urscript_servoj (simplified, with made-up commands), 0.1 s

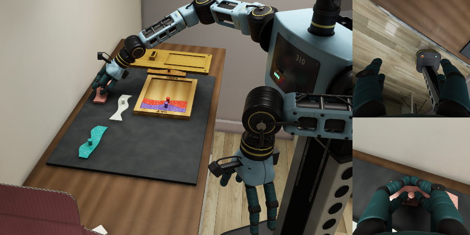R joints 71 78 -97 78 76 -23 111, 568 -555 51, 66 -11 -74, -17 -99 0, 0, tips 19 -8 130, 19 5 131, -19 13 131, -19 -13 131. L joints -23 119 30 113 116 -84 124, 416 317 264, 0 0 -100, 0 -100 0, 112, tips 19 66 131, 19 -66 131, -19 -66 131, -19 66 131. Torso joints 741. Base. Camera 748 773 858, -29 -76 -58, -94 34 2
right: servoj([1.2377, 1.3661, -1.6935, 1.3566, 1.3328, -0.4039, 1.9398])
right: rq_move(255)
right: set_thumb([0.019, -0.008, 0.130])
right: set_index([0.019, 0.005, 0.131])
right: set_middle([-0.019, 0.013, 0.131])
right: set_ring([-0.019, -0.013, 0.131])
left: servoj([-0.3933, 2.0793, 0.5257, 1.9647, 2.0331, -1.4650, 2.1708])
left: rq_move(0)
left: set_thumb([0.019, 0.066, 0.131])
left: set_index([0.019, -0.066, 0.131])
left: set_middle([-0.019, -0.066, 0.131])
left: set_ring([-0.019, 0.066, 0.131])
set_torso([0.741])
set_base([0.000, 0.000, 0.0000])

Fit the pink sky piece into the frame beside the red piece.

right: servoj([1.2789, 1.4352, -1.6585, 1.4407, 1.3560, -0.4671, 1.8855])
right: set_thumb([0.019, -0.005, 0.129])
right: set_index([0.019, 0.000, 0.129])
right: set_middle([-0.019, 0.007, 0.129])
right: set_ring([-0.019, -0.007, 0.129])
left: servoj([-0.3917, 2.0775, 0.5250, 1.9660, 2.0322, -1.4656, 2.1711])
set_base([0.000, 0.000, -0.0001])
